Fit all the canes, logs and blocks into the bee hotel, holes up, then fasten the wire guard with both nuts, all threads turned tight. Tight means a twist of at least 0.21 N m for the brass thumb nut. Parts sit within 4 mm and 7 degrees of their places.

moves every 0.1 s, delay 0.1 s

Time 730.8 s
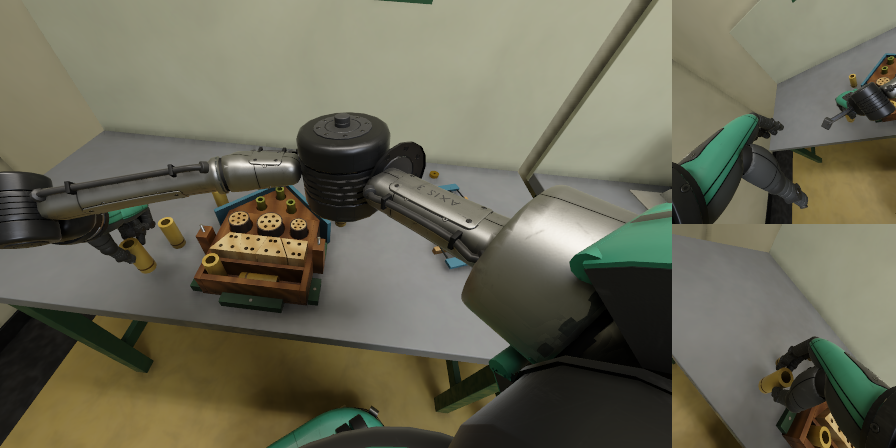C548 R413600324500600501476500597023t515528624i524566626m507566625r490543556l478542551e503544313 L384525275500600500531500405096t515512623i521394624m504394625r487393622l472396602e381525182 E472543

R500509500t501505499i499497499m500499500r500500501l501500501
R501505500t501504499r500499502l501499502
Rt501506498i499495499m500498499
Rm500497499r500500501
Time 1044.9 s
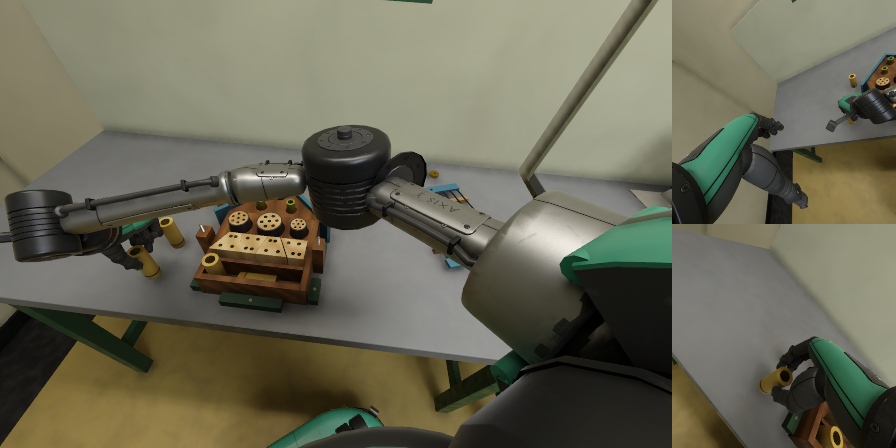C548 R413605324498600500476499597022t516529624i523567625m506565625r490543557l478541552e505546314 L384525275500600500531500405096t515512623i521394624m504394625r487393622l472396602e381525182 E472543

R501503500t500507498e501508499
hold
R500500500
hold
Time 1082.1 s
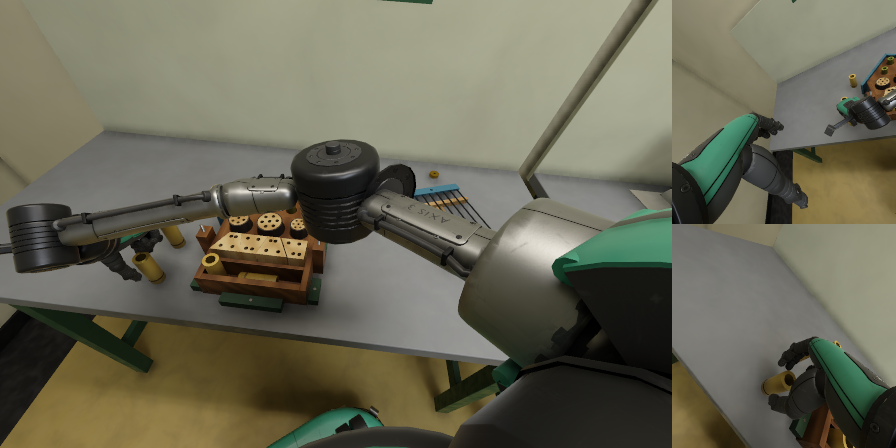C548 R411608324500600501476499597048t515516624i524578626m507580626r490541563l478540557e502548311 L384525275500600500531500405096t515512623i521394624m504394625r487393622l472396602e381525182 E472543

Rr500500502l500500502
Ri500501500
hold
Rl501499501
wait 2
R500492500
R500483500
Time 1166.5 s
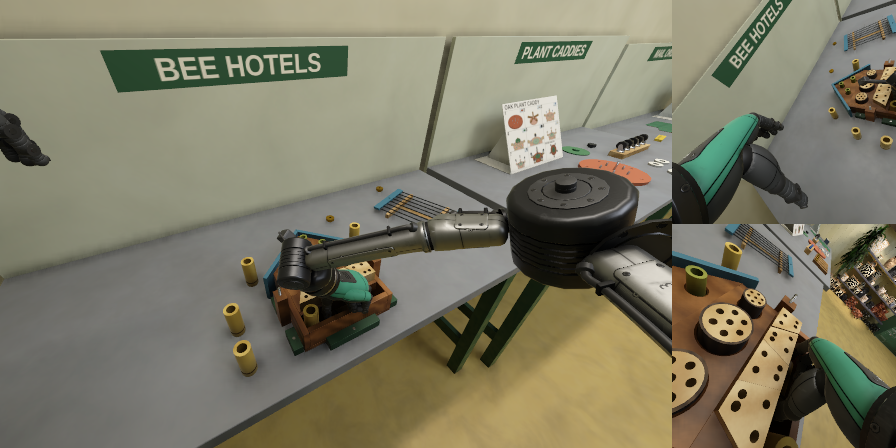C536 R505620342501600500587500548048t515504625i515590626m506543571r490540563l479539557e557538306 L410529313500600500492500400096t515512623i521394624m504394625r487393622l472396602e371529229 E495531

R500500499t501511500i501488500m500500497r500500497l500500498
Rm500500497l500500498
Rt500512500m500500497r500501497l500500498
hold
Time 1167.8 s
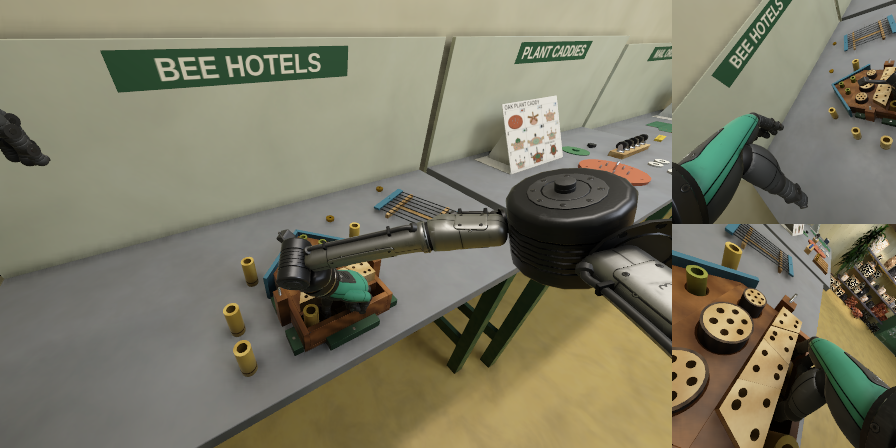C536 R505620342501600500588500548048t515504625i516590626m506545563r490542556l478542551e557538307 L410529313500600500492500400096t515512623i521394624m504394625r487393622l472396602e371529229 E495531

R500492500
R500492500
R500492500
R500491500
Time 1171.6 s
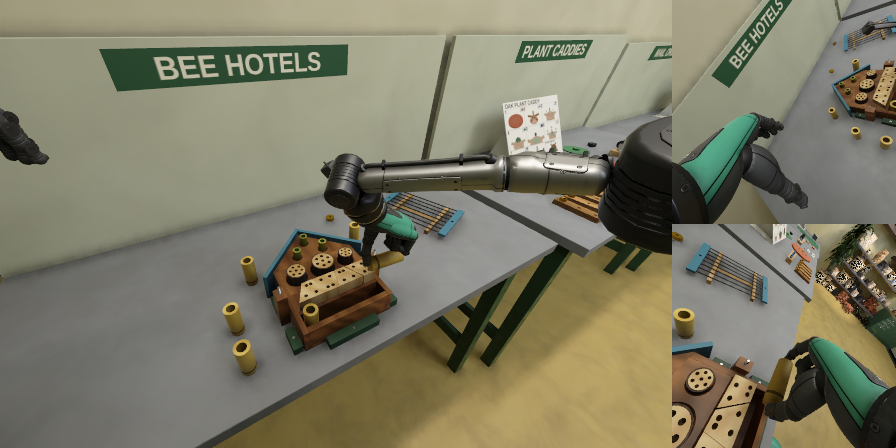C536 R527592355500600499592500539048t515504625i516590626m506545563r490542556l478542551e574524303 L410528313500600500492500400096t515512623i521394624m504394625r487393622l472396602e371529229 E495531

R540499526500516500500e504503499
R540499526500516500500e501503500
R540501526500515500500
R539502526501514500500
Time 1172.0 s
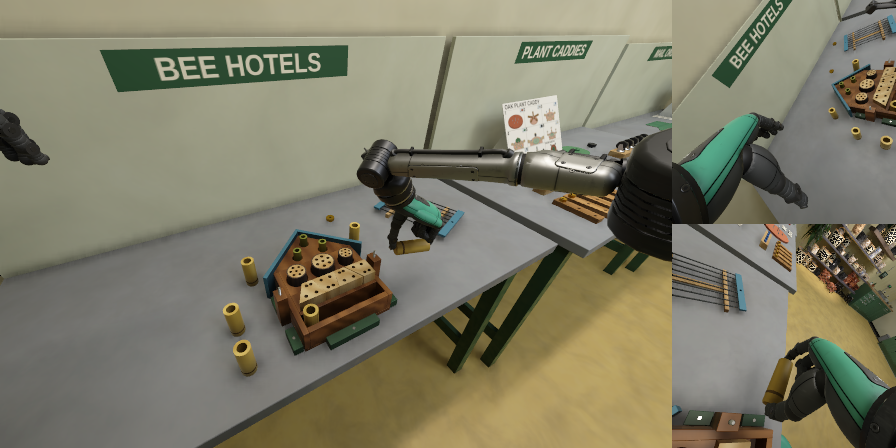C536 R543592366500600499599500517048t515504625i516590626m506545563r490542556l478542551e576526303 L410529313500600500492500400096t515512623i521394624m504394625r487393622l472396602e371529229 E495531

R537506525501513500500
R530519520500509500500
R521532514
R511542507501501499500
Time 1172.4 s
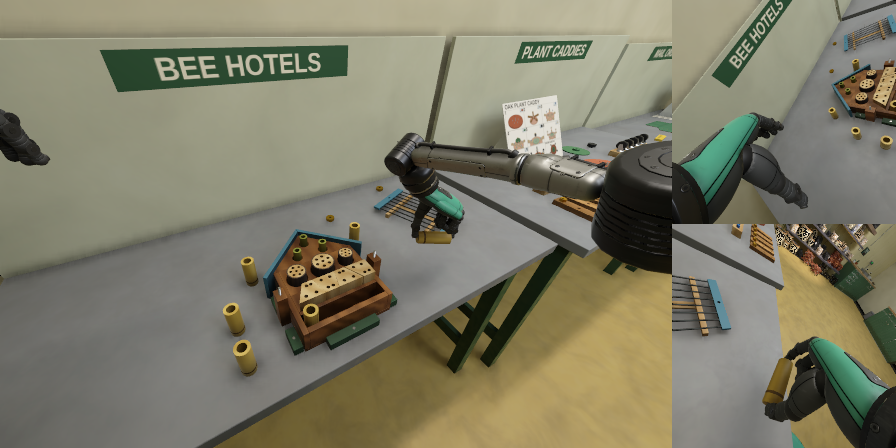C536 R558596376499600500600501499048t515504625i516590626m506545563r490542556l478542551e574530304 L410529313500600500492500400096t515512623i521394624m504394625r487393622l472396602e371529229 E495531

R504544502e491520503
R500540500
R499531500
R499521499
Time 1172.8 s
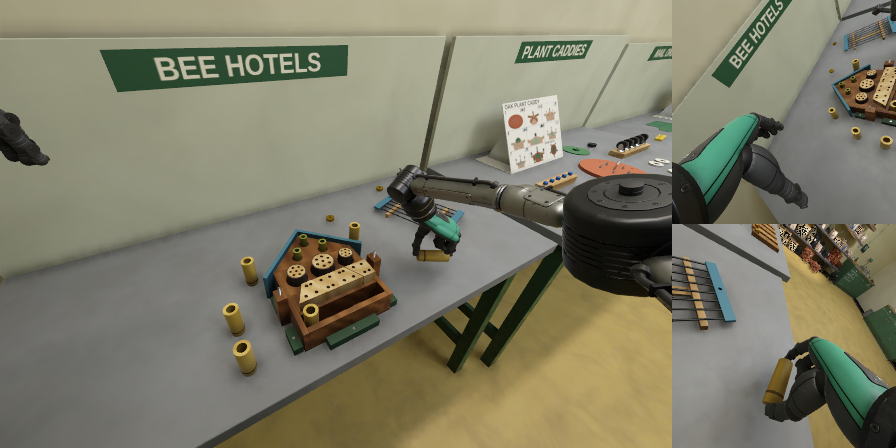C536 R561613378500600500600500498048t515504625i516590626m506545563r490542556l478542551e570539305 L410529313500600500492500400096t515512623i521394624m504394625r487393622l472396602e371529229 E495531

R500513499
R500508500
R500508500
R500506500
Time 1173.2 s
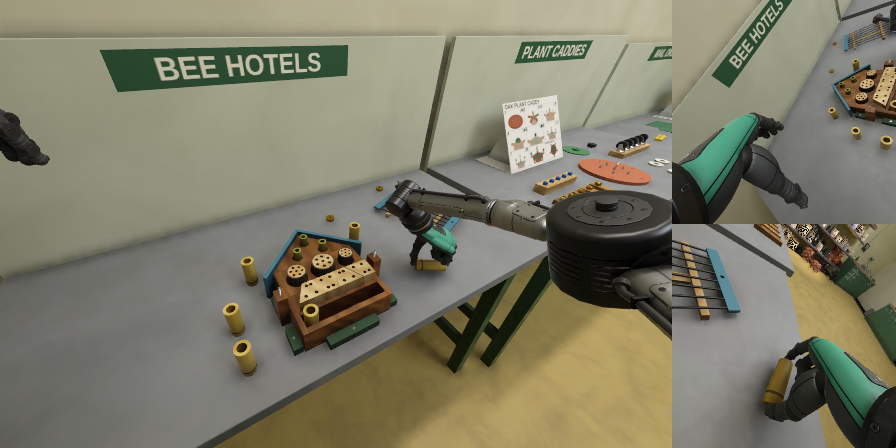C536 R561620378500600500600500499048t515504625i516590626m506545563r490542556l478542551e569543305 L410529313500600500492500400096t515512623i521394624m504394625r487393622l472396602e371529229 E495531

R500504500
R500502500
hold
hold
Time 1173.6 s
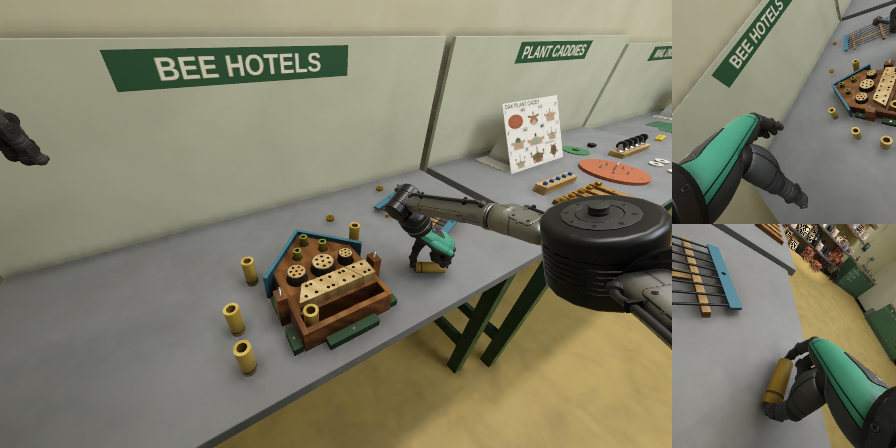C536 R561622378500600500600500499048t515505625i516590625m506545563r490542556l478542551e568544305 L410529313500600500492500400096t515512623i521394624m504394625r487393622l472396602e371529229 E495531

R500502500t501506500i500494500
Rt499500500i500499500
Rt500499500i500501500
Rt500498500i500501500
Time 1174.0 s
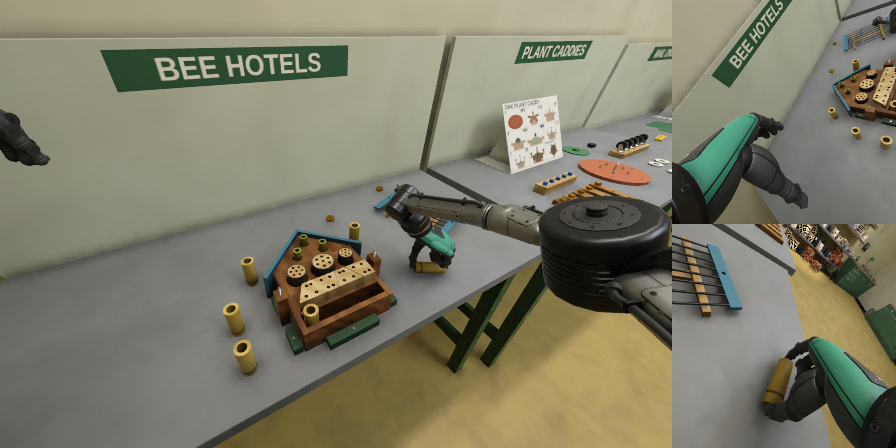C536 R561622378500600500600500499049t515504625i515590625m506545563r490542556l478542551e568544305 L410529313500600500492500400096t515512623i521394624m504394625r487393622l472396602e371529229 E495531

Rt500498500i500502500
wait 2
Rm500499505r500500503l501498502
Rt500496500i500503500m500498507r500499504l501497503
Rm500498508r500498507l501498506
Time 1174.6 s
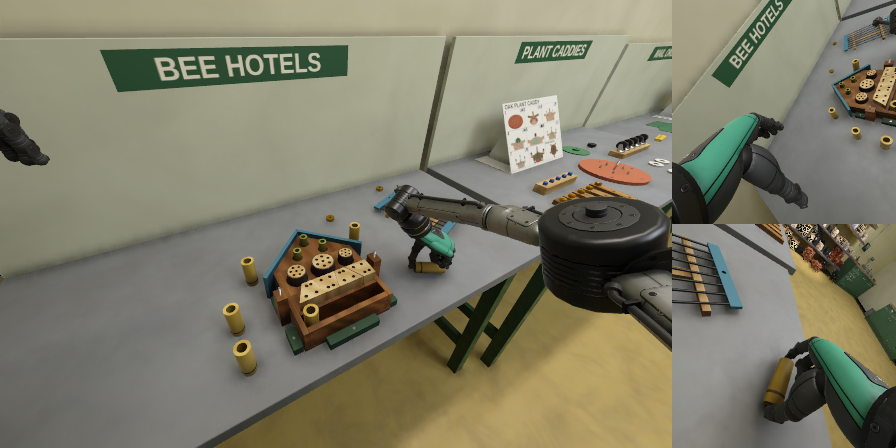C536 R561622378500600500600500499052t515501625i515593625m506544564r490542557l478541551e568544305 L410529313500600500492500400096t515512623i521394624m504394625r487393622l472396602e371529229 E495531

Ri500503500m500500506
Rm500501504r500499504l500500503
Rt500496500i500504500l500500502
Rt500496500i500504500r500500502l500500502
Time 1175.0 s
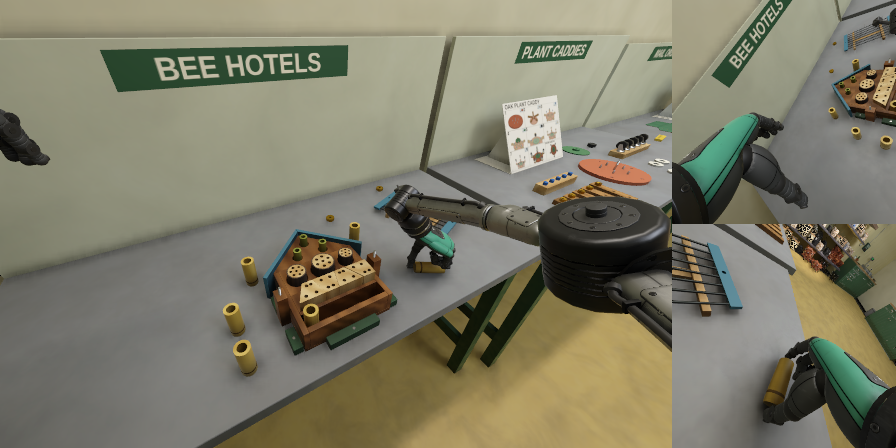C536 R561622378500600500600500499058t515497625i515597625m506544573r490540564l479539557e568544305 L410529313500600500492500400096t515512623i521394624m504394625r487393622l472396602e371529229 E495531

Rm500500501
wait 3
R500494499
R500489499
R500485500
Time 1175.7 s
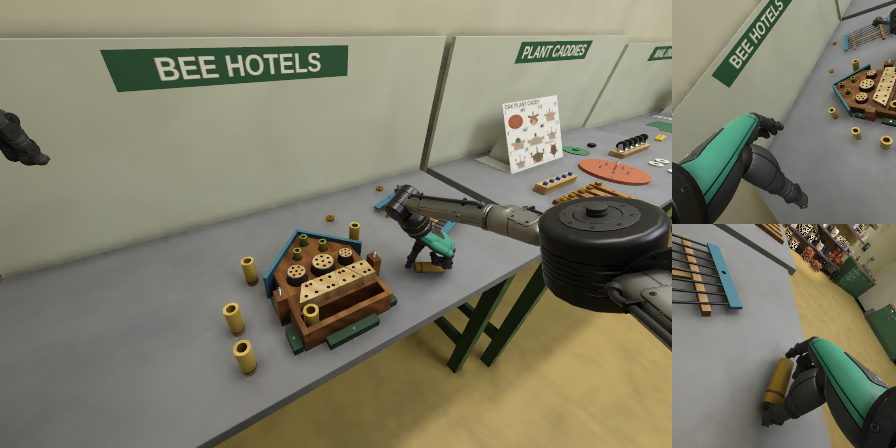C536 R561622378500600500600500499064t515493624i515600625m506544574r490540566l479539559e568544305 L410529313500600500492500400096t515512623i521394624m504394625r487393622l472396602e371529229 E495531

R499482500
R500472500
R500462500e508477499
R500453500
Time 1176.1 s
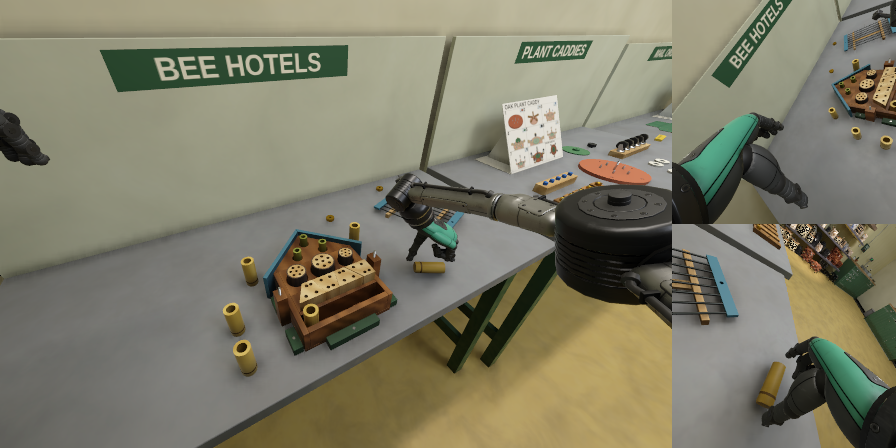C536 R561614378500600500600500499064t515493624i515600625m506544574r490540566l479539559e571540305 L410529313500600500492500400096t515512623i521394624m504394625r487393622l472396602e371529229 E495531

R500450500
R500455499
R500463500
R501476500
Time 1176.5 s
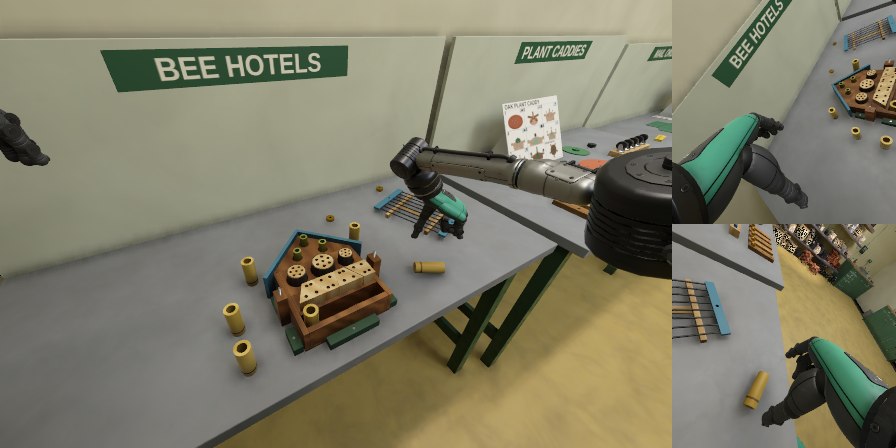C536 R561595378500600501600500499064t515493624i515600625m506544574r490540566l479539559e574530304 L410529313500600500492500400096t515512623i521394624m504394625r487393622l472396602e371529229 E495531

R500486500
R500493500
R500496500
R500498500
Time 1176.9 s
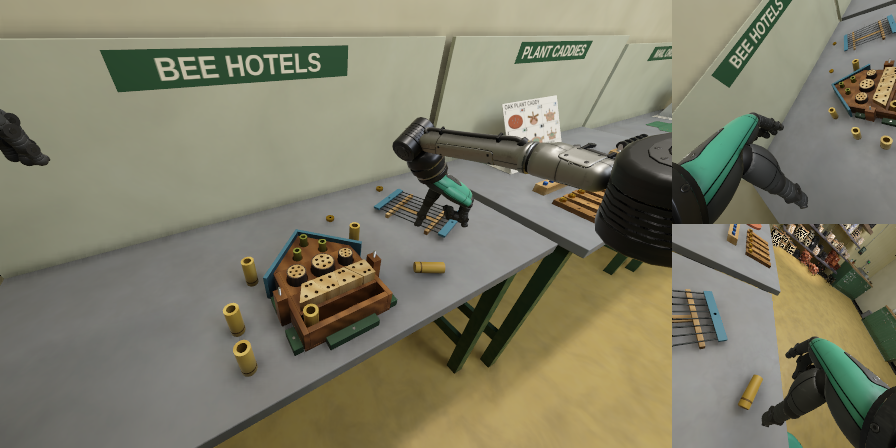C536 R561588378500600500600500499064t515493624i515600625m506544574r490540566l479539559e575527303 L410529313500600500492500400096t515512623i521394624m504394625r487393622l472396602e371529229 E495531

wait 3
Rm500500501
Rt500498500i502502500m499501512
Rt500497499i505504499m499514534
Rt500495499i507504499m499544547
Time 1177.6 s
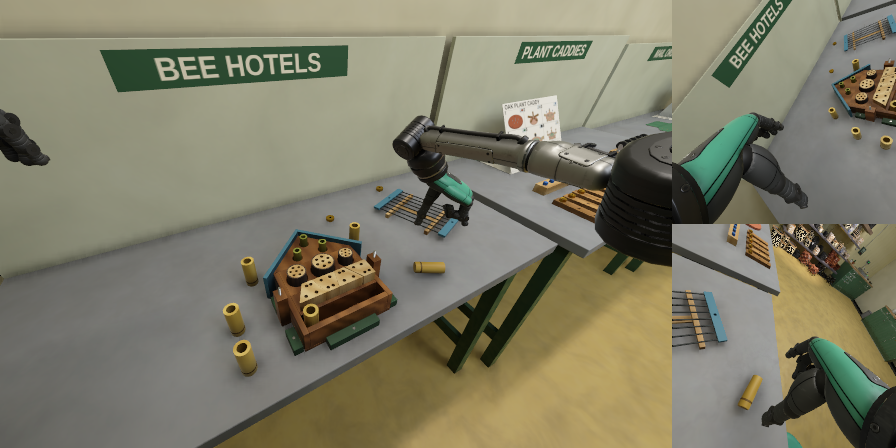C536 R561587378500600500600500498064t515493624i516601625m506543578r490540566l479539559e575527303 L410529313500600500492500400096t515512623i521394624m504394625r487393622l472396602e371529229 E495531

Ri506503499m501557536
Rm501543515
Rm501525502
hold
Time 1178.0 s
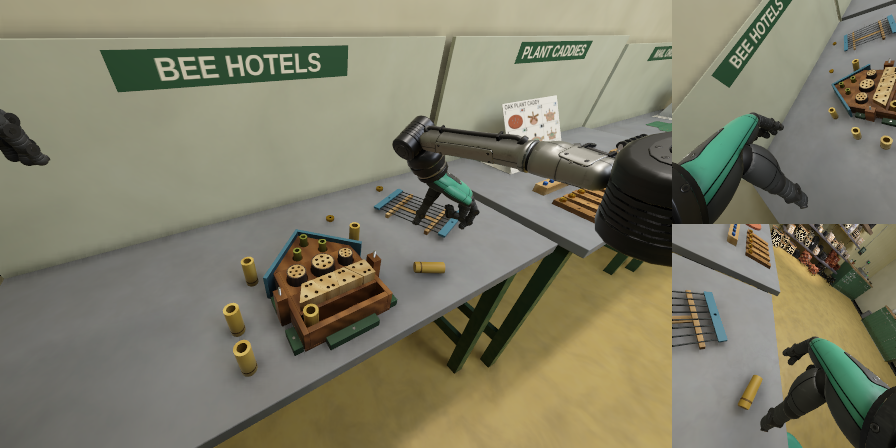C536 R561587378500600500600500499095t515488623i523601626m506596626r490540566l479539559e575527303 L410529313500600500492500400096t515512623i521394624m504394625r487393622l472396602e371529229 E495531

hold
hold
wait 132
R503500499500497502500t500507502i501500500m500497500
R506500499500494504500t500513502i501494500m500492500
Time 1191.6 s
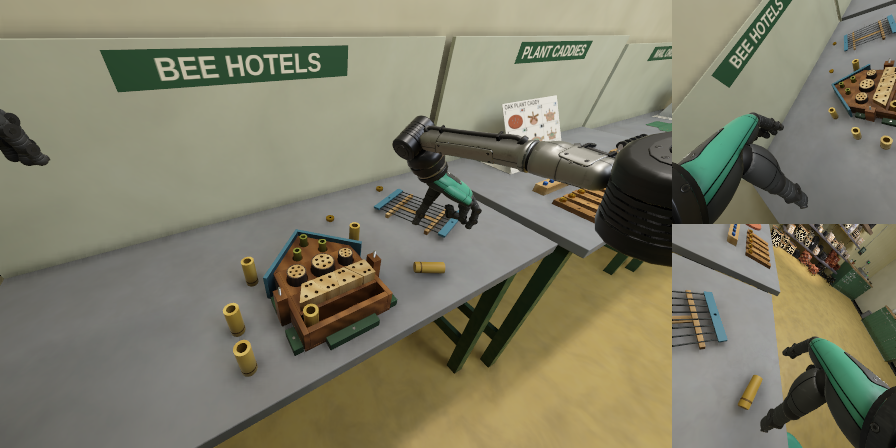C536 R561587378500600500600500498096t515488623i523601626m506606626r490540566l479539559e575527303 L410529313500600500492500400096t515512623i521394624m504394625r487393622l472396602e371529229 E495531

R510500499501488508500t500515501i501491500m500489500e527492489
R512500499502483511500t500511500m500489500e536494484
R515501498503480513500t500508499i500492499m500489499e542496479
R515502498505478513500t500510500i500491500m500489500e543501476
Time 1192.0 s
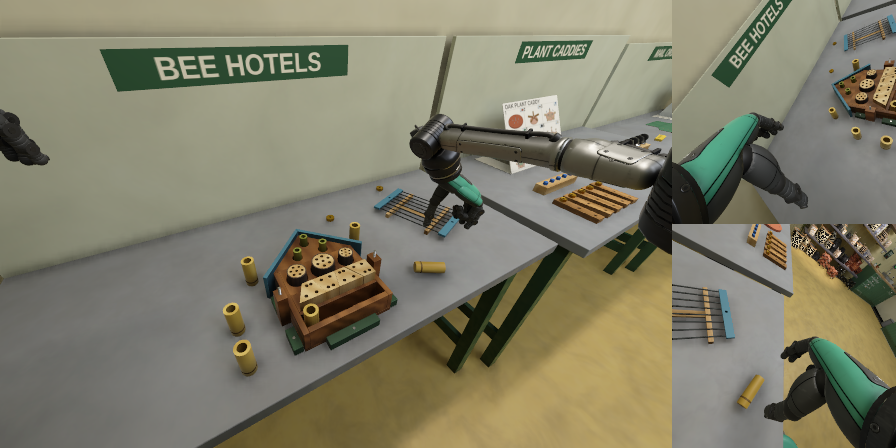C536 R564587378490600501599510514075t515503625i524592626m506595626r490540566l479539559e585525299 L410529313500600500492500400096t515512623i521394624m504394625r487393622l472396602e372529229 E495531

R513504499506478514500t500506500i500490500m500488500
R512504499507478514500t500505500i500495500m500490500
R511506499508479514500t500503500i500496500m500495500
R510507499509479514500t500503500i500496500m500497500
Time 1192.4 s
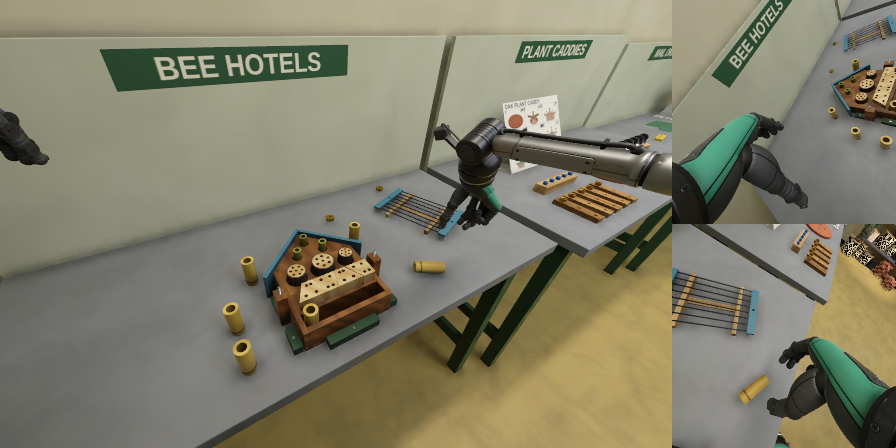C536 R568589377471596502586526544055t515511625i524582626m506581625r490540566l479539559e601527290 L410528313500600500492500400096t515512623i521394624m504394625r487393622l472396602e371529229 E495531

R509509499510479514500t500499500i500499500m500499500
R507509499511479513500t500504499i500497499m500496499r500500499
R506511499512480513500t500501500i500499500m501500500r500500501
R504511500513481514500t500503500i500498500m500499500r499500500
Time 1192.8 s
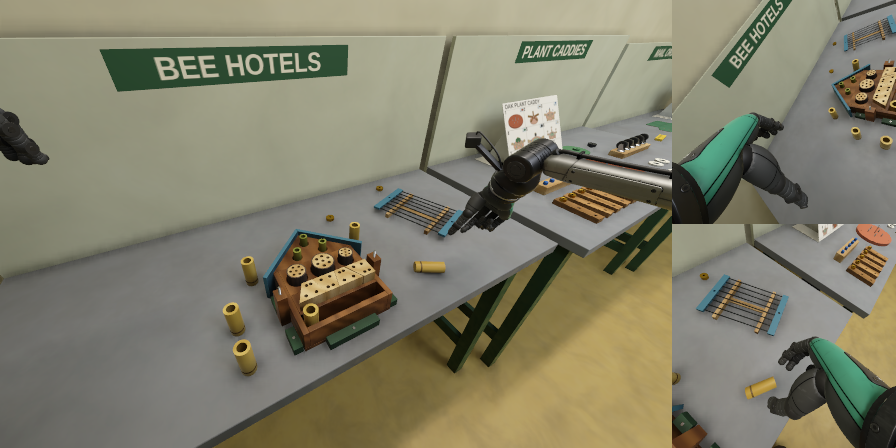C536 R571592377452588502563532571050t515514624i524579626m506578625r490540566l479539559e611532279 L410528313500600500492500400096t515512623i521394624m504394625r487393622l472396602e371529229 E495531

R503512500514482514500t500500501i499500500m500501500r500500501
R503512500515483514500i499500500m500501500
R503512500516483514500i500501500
R502513500517484514500t500500499i501500500
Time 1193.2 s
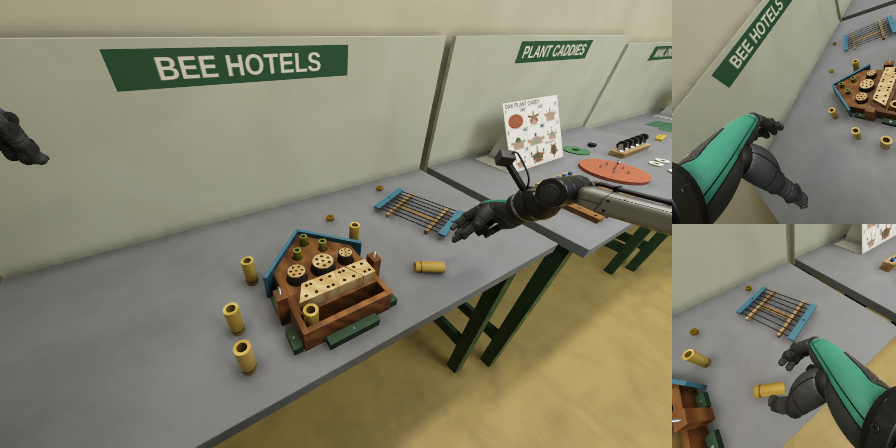C536 R571596377436577503535526590047t515515625i523578625m506578625r490540566l479539559e616538272 L410528313500600500492500400096t515512623i521394624m504394625r487393622l472396602e371529229 E495531

R502515500518485513500
R502516500518486513500
R502520500518487512500
R502525500516490511500e485542503
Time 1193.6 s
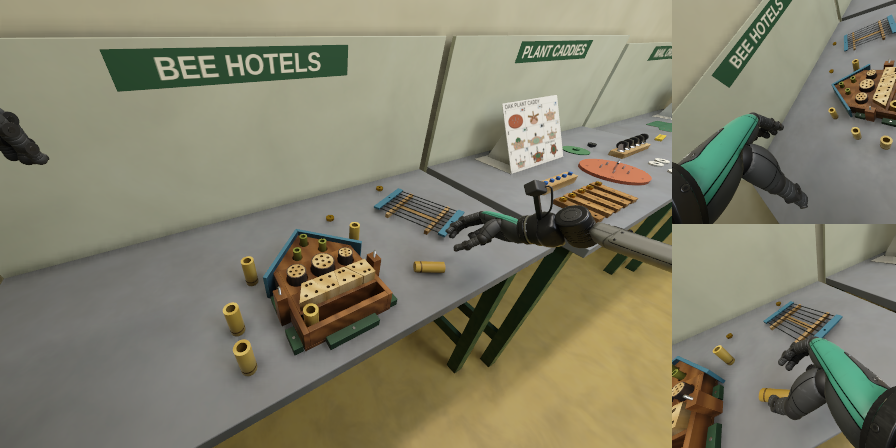C536 R572601377422562504511508599048t515515624i524578625m506578625r490540566l479539559e616548270 L410528313500600500492500400096t515512623i521394624m504394625r487393622l472396602e371529229 E495531

R501533500510494507500e482542504
R500538499504498503500e482536504
R499531499e486524503
R499518499e491514502
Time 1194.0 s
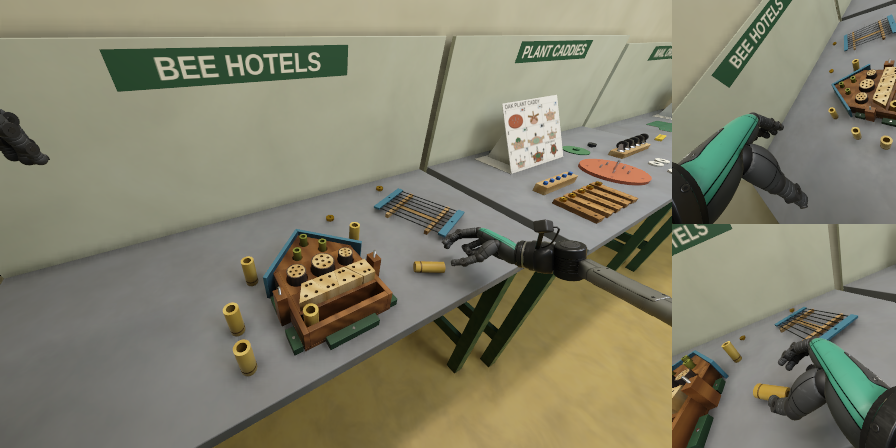C536 R572613377415553505501493600048t515515624i524578625m506578625r490540566l479539559e610563272 L410529313500600500492500400096t515512623i521394624m504394625r487393622l472396602e371529229 E495531

R500508500e495507501
R499504500e497505500
R500502500e498504500
Re498503499
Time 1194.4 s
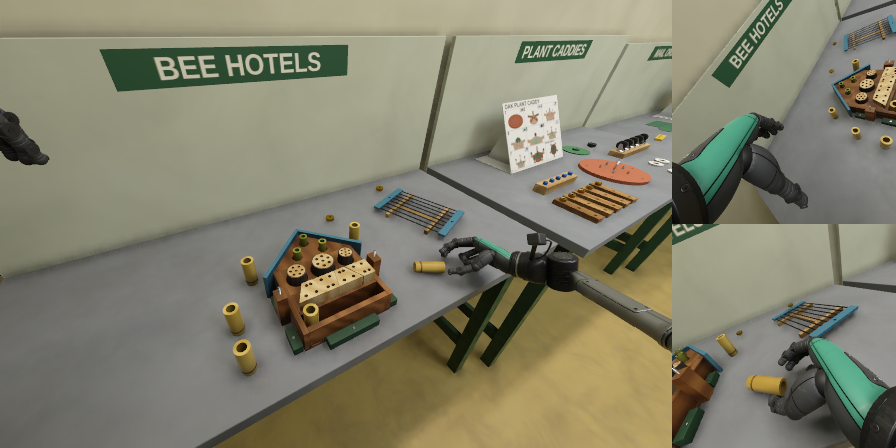C536 R572618377415553505502493600048t515515624i524578625m506578625r490540566l479539559e607568272 L410528313500600500492500400096t515512623i521394624m504394625r487393622l472396602e371529229 E495531

hold
hold
hold
R495502500t500502500i500498500m500498500
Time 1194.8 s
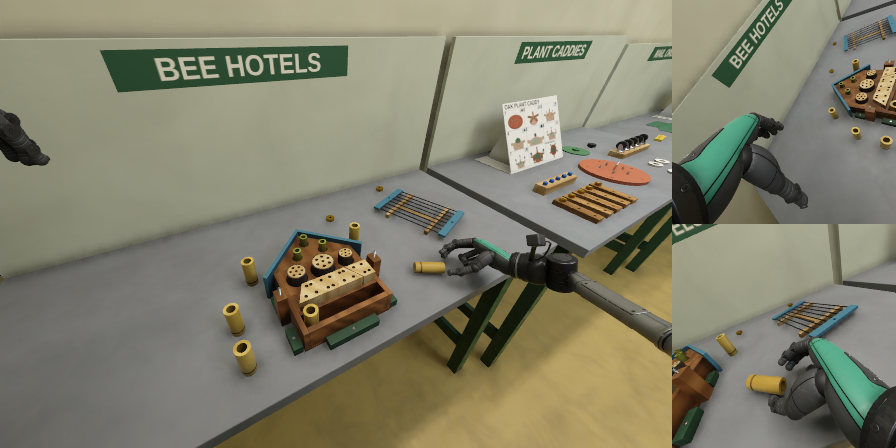C536 R572619377415553505502493600048t515515624i524578625m506578625r490540566l479539559e607569272 L410529313500600500492500400096t515512623i521394624m504394625r487393622l472396602e371529229 E495531

R490505500t500505500i499498500r500500499
R486508500t500502500r499500500e494510499
R486508500t500504500i500498500m500498500r500500499e493512498
R487508500t500501500i500498500r500501500
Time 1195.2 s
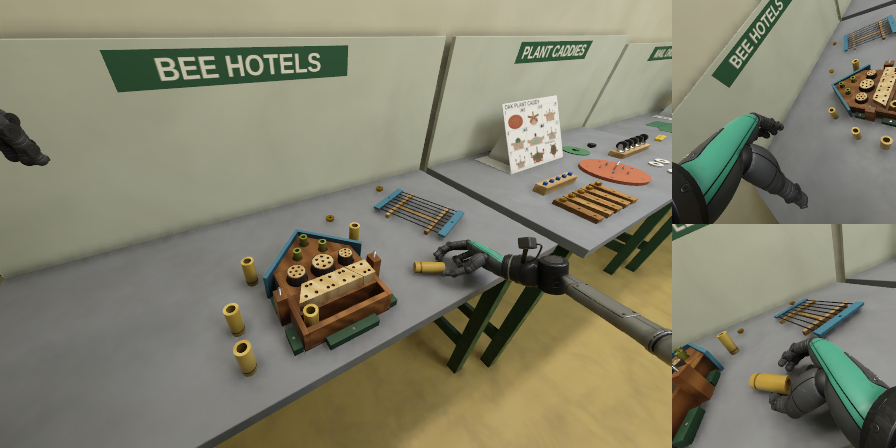C536 R568621377415553505501493600043t515518624i523576625m506576625r490540566l479539559e606570272 L410529313500600500492500400096t515512623i521394624m504394625r487393622l472396602e371529229 E495531

R489506500t500502500
R493504500t500507499i500496499m500497499r500500498l500500499
Rt500503500i500496500m500496500r500499500l500500501
R499501499500500501500t500503500i500498500m500498500l500500501
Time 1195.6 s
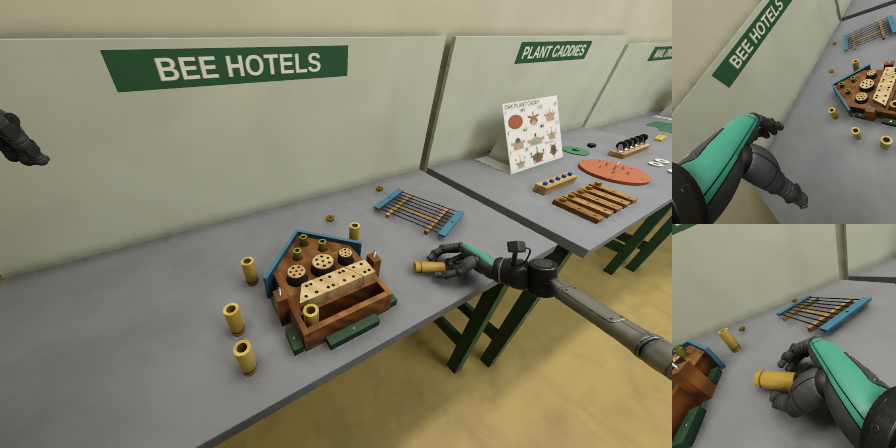C536 R564623377416553505502493600035t515523624i524573625m506574625r490540565l479539559e604573272 L410529313500600500492500400096t515512623i521394624m504394625r487393622l472396602e371529229 E495531

Rt500506499i500496499m500496499r500501498l500500498
Rt501511498i499494499m500494499r500500497l501500497
Rt501511498i499494499m500494499r500500497l501501497
Rt501509498i500495499m500494499r500500497l501501498
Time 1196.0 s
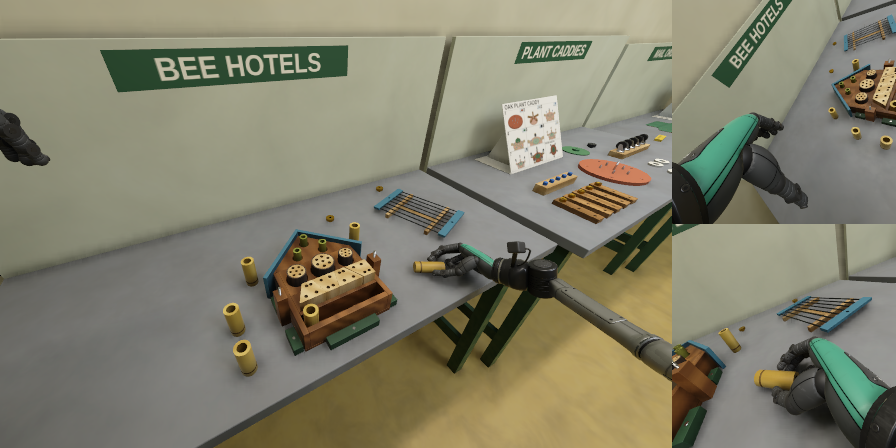C536 R564623377415553505502493600024t516529623i523568624m506569624r490540563l479539557e604573272 L410529313500600500492500400096t515512623i521394624m504394625r487393622l472396602e371529229 E495531

Rt500509498i500495499m500494498r500500497l500500498
Rm500493498l500500498
Rr500500497l500500498
Rt500510498l500501498
Rr500501497l500501498
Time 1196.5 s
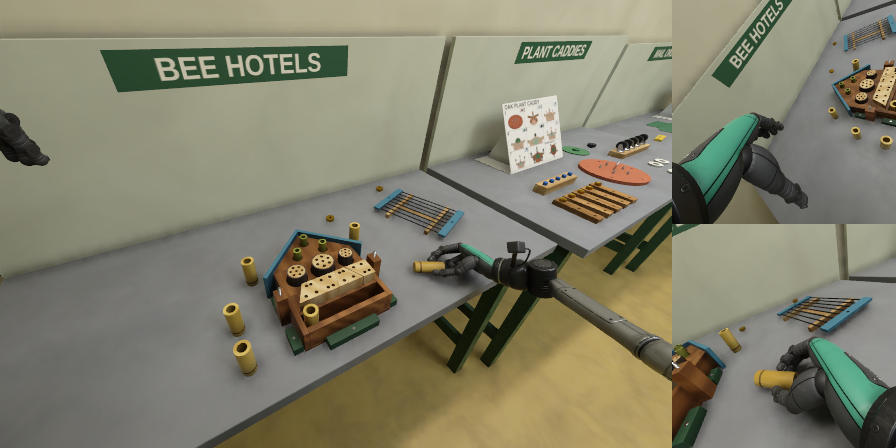C536 R564623377415553505502493600023t516529623i524566624m507568625r491540559l479540554e604573272 L410529313500600500492500400096t515512623i521394624m504394625r487393622l472396602e371529229 E495531

hold
Rt500511497i499495499m499493498l500501498
Rr499501499
hold
hold
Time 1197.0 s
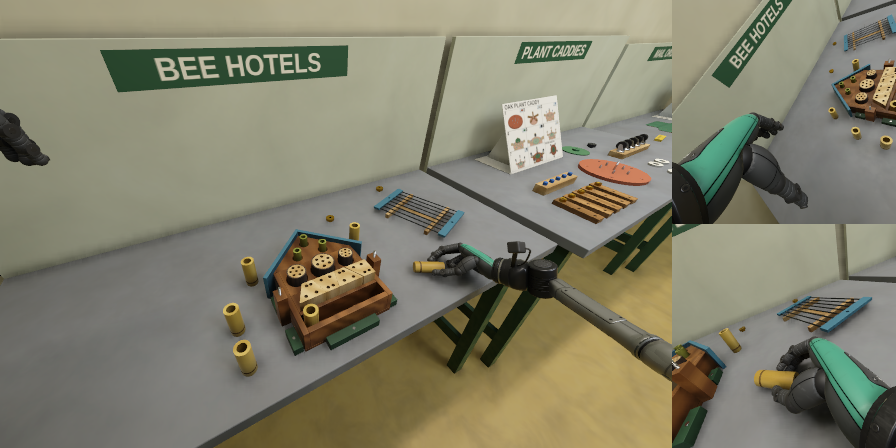C536 R564623377415553505502493600023t516529624i523566624m506568625r490541557l479542551e604573272 L410529313500600500492500400096t515512623i521394624m504394625r487393622l472396602e371529229 E495531

R501493501r500502499
R501484501
R501467502500500498500t500508498i500496500
R500457501499500495500t500506499i500497500m500495499
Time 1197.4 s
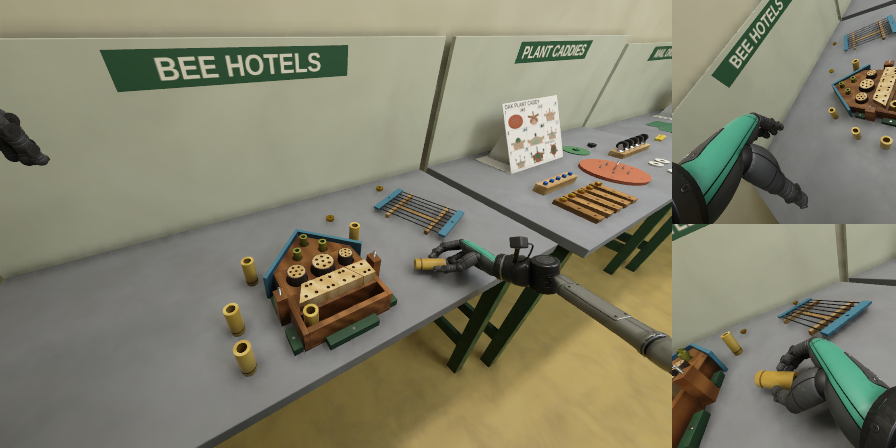C536 R564619377415553505502493600023t515529624i523566624m506568625r490543556l479542551e605572271 L410529313500600500492500400096t515512623i521394624m504394625r487393622l472396602e371529229 E495531

R499458500499500488500t500507498
R497467499498500481500t500509497m500494498
R497474500498500477500t500511497i499496499m500493498
R497477501498500476500t500511497
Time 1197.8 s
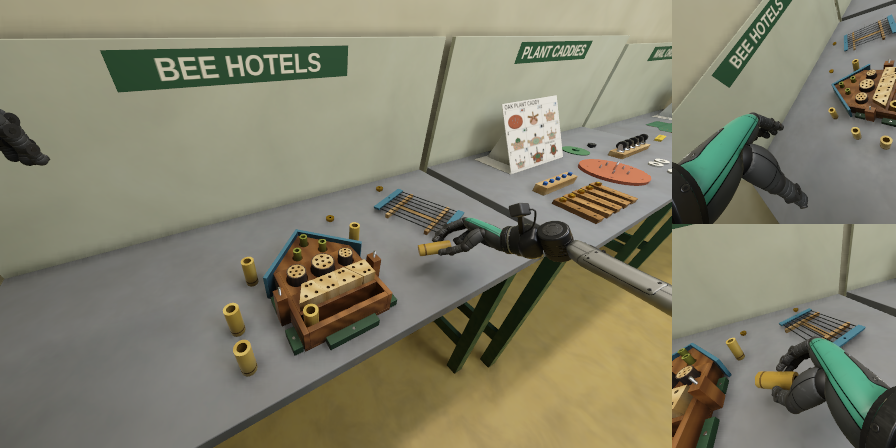C536 R564605377427569504501495600023t515529624i524565625m506568625r490543556l479542551e613560270 L410529313500600500492500400096t515512623i521394624m504394625r487393622l472396602e371529229 E495531

R495480502499500476500t500512497i499495499m500492498
R494481503499501476500
R493482504498501475500e495482514
R492484506498501475500
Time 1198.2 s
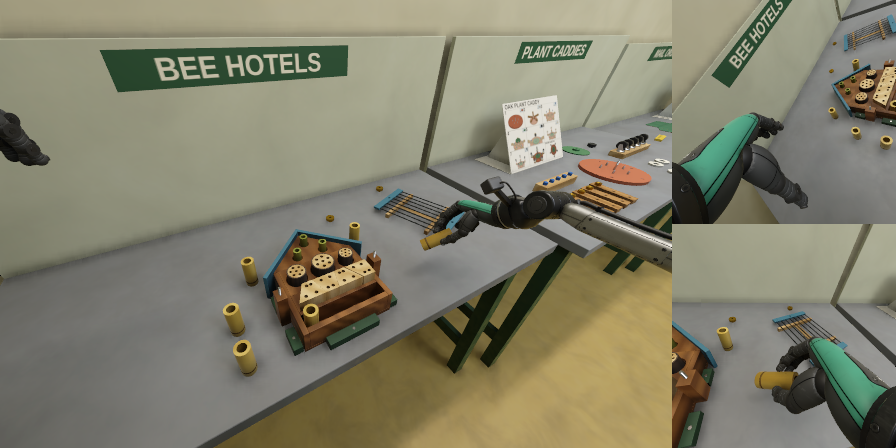C536 R563597378454589503500496600022t515529624i523565625m506568625r490543556l479542551e615550272 L410529313500600500492500400096t515512623i521394624m504394625r487393622l472396602e371529229 E495531

R489487509499501475500
R487492511499501476500t500510498i500496499
R486494512499501476500m500493498
R486497512498501475500t500509498i500497499
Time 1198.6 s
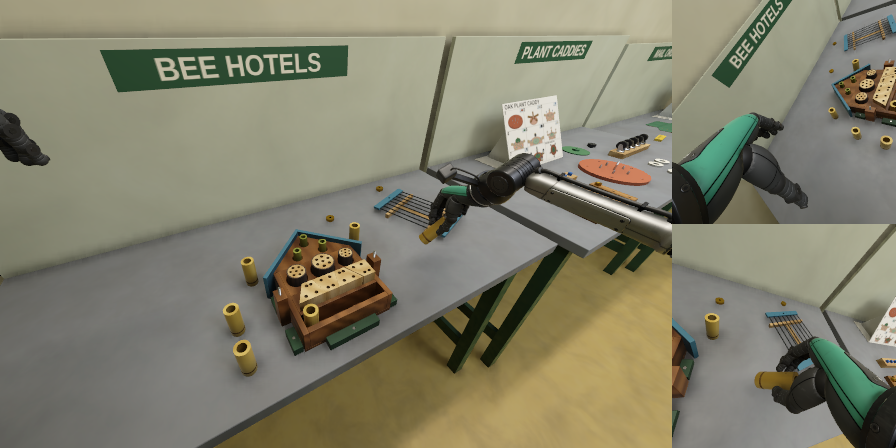C536 R560593382487599502500498600022t515529624i523565625m506568625r490543556l479542551e609545281 L410529313500600500492500400096t515512623i521394624m504394625r487393622l472396602e371529229 E495531

R485500513499501475500t500509498m501494498
R485503513499501476500t500507498i500498500m501495498
R486508512499501476500i500499500
R487512511499500476500t500506499e463498524
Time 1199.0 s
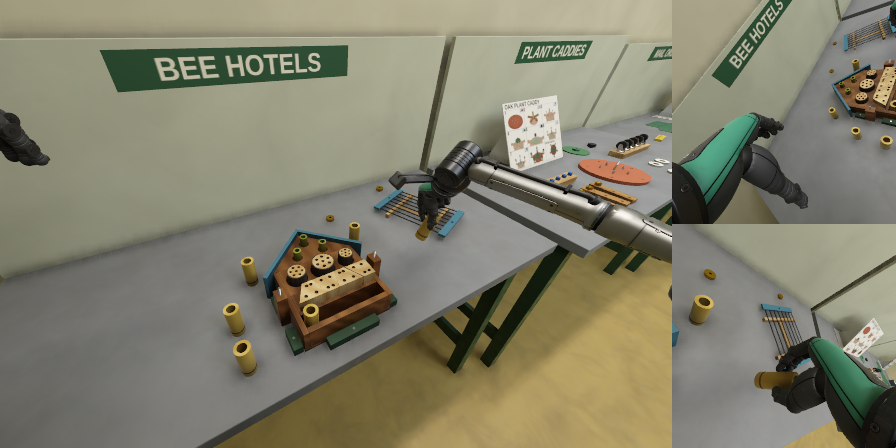C536 R556593387521598500501500600023t515528624i524565625m507568626r490543556l479542551e598544292 L410529313500600500492500400096t515512623i521394624m504394625r487393622l472396602e371529229 E495531

R488519509499500476500e462500521
R491524507499501478500t500505499i499499500m499496499r500500501l500500501
R495533503500501485500
R499537501500500494500t500504499
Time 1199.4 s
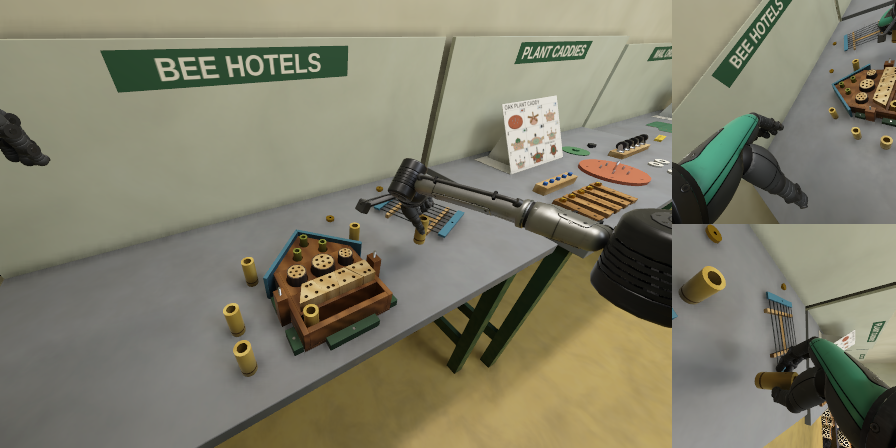C536 R553601391551586498502500600023t515528624i524565625m506568625r490543556l478542551e582545300 L410529313500600500492500400096t515512623i521394624m504394625r487393622l472396602e371529229 E495531

R501530499t500503499i500500499r500499502l500499502
R501518499m500497498
R500508500r500499502l501499502
R500504500t500506498i500499500m500496498
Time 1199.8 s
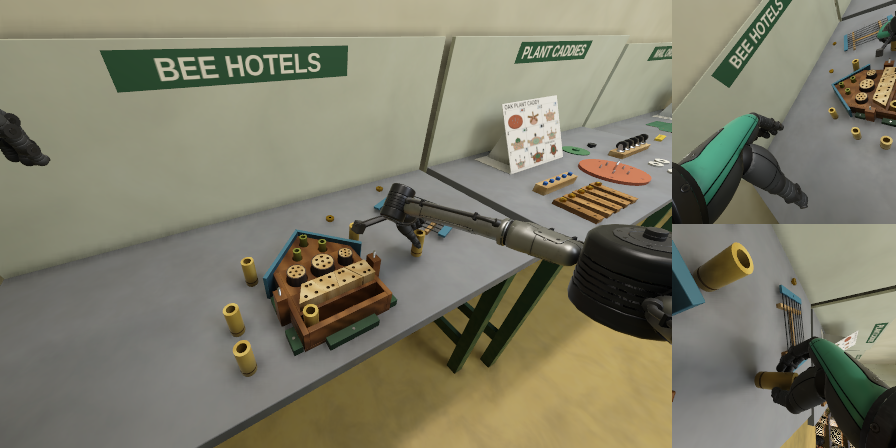C536 R553612391553585499502500600024t515527624i523565625m506568625r490542558l478541553e578550301 L410529313500600500492500400096t515512623i521394624m504394625r487393622l472396602e371529229 E495531

Rt500509498i500498500m500495499r499500500l501500500
R500501500t500509498i500497500r499501498l500501498
hold
Rm500493498r500501498
